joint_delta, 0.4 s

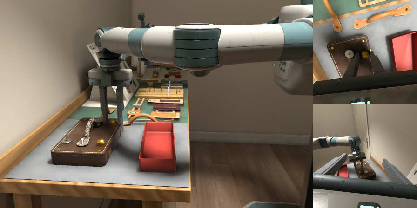R joints 56 29 -35 94 -74 51 -24, 711 -16 282, 24 97 -7, 93 -25 -26, 128. L joints 90 35 -91 81 -90 89 133, 703 238 58, 0 0 -100, -100 5 0, 38. Torso joints 610. Base. Camera 456 1162 398, 11 -95 -29, -99 -11 0

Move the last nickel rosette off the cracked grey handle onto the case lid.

R500500500499500500500500 L516441508385506520200501 B500500500
